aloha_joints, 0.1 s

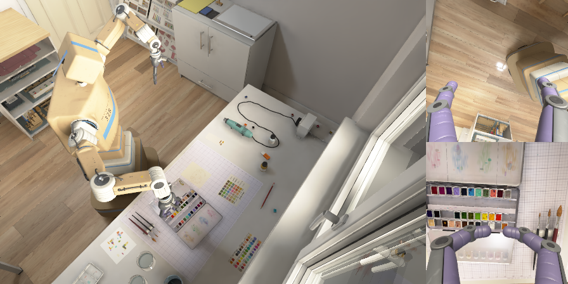R joints 120 67 -122 84 -80 3 -115, 390 -559 85, 9 -11 -99, -77 -64 -1, 16, tips 0 -16 130, 0 16 131. L joints 132 40 -112 112 -83 28 -132, 369 291 192, 0 0 -100, -34 -94 0, 126, tips 0 75 146, 0 -74 147. Torso joints 396. Base. Camera 494 -1035 1406, 10 54 -84, 99 -14 2
[2.301, 0.697, -1.963, 1.949, -1.444, 0.487, -2.309, 1.00, 0.000, 0.075, 0.146, 0.000, -0.074, 0.147, 2.096, 1.178, -2.135, 1.472, -1.395, 0.058, -2.001, 0.13, 0.000, -0.016, 0.130, 0.000, 0.016, 0.131, 0.396, 0.000, 0.000, 0.000]

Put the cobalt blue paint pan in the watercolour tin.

[2.299, 0.697, -1.965, 1.943, -1.444, 0.486, -2.315, 1.00, 0.000, 0.075, 0.146, 0.000, -0.074, 0.147, 2.094, 1.173, -2.135, 1.469, -1.394, 0.059, -2.000, 0.12, 0.000, -0.016, 0.130, 0.000, 0.015, 0.131, 0.396, 0.007, 0.001, 0.030]
